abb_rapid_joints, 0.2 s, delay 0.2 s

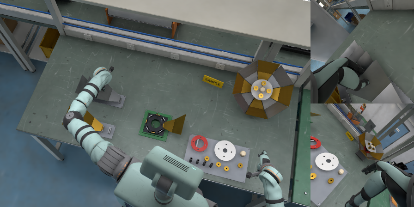R joints 7 54 -4 130 75 -94 52, 393 -293 202, 0 0 -100, 97 25 0, 81, tips 13 -10 103, 17 85 106, 3 88 105. L joints 17 71 -21 75 86 -102 136, 389 600 103, 8 -29 -95, 24 -92 30, 0, tips 13 -32 104, 20 -45 105, 6 -45 105. Torso joints 336. Base. Camera -157 -80 1718, 35 22 -91, 50 -87 -1
T_ROB_R: MoveAbsJ [7.3,54.3,-4.4,130.3,75.3,-94.3,51.7], vmax, fine, tool0;
T_ROB_R: g_MoveTo 80.6;
T_ROB_R: Set_thumb [12.6,-9.7,103.4];
T_ROB_R: Set_index [17.4,84.6,105.6];
T_ROB_R: Set_middle [3.3,88.4,105.0];
T_ROB_L: MoveAbsJ [17.5,70.7,-20.9,74.8,85.9,-101.6,135.9], vmax, fine, tool0;
T_ROB_L: g_MoveTo 0.0;
T_ROB_L: Set_thumb [12.7,-32.0,103.8];
T_ROB_L: Set_index [19.8,-44.7,104.7];
T_ROB_L: Set_middle [5.8,-44.5,104.8];
Set_torso [335.6];
Set_base [0.0,0.0,0.0];

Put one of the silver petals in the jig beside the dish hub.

T_ROB_R: Set_thumb [12.4,-9.5,103.1];
T_ROB_R: Set_index [17.5,87.7,104.5];
T_ROB_L: MoveAbsJ [16.1,71.0,-15.4,68.6,95.6,-98.7,125.1], vmax, fine, tool0;
T_ROB_L: g_MoveTo 0.3;
T_ROB_L: Set_thumb [14.3,-40.6,101.5];
T_ROB_L: Set_index [19.0,-41.5,103.2];
T_ROB_L: Set_middle [5.4,-39.8,102.5];
